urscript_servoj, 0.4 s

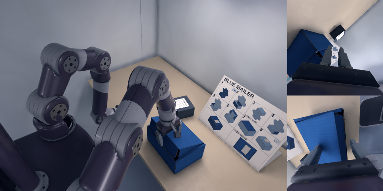R joints -32 62 -3 91 -11 23 -48, 483 53 165, 14 -1 -99, -99 0 -14, 94. L joints 23 37 68 93 -21 -80 -62, 436 263 163, 90 -1 -45, 37 58 73, 24. Torso joints 906. Base. Camera 77 -409 951, 38 65 -66, 85 -53 -3
servoj([-0.5536, 1.0883, -0.0559, 1.5903, -0.1972, 0.4092, -0.8374]) # right
rq_move(0) # right
servoj([0.4052, 0.6437, 1.1899, 1.6209, -0.3741, -1.4006, -1.0808]) # left
rq_move(190) # left
set_torso([0.906])
set_base([0.000, 0.000, 0.0000])

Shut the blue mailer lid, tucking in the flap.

servoj([-0.5918, 1.0481, -0.0511, 1.6277, -0.1458, 0.4388, -0.8476]) # right
set_base([0.000, 0.000, -0.0001])
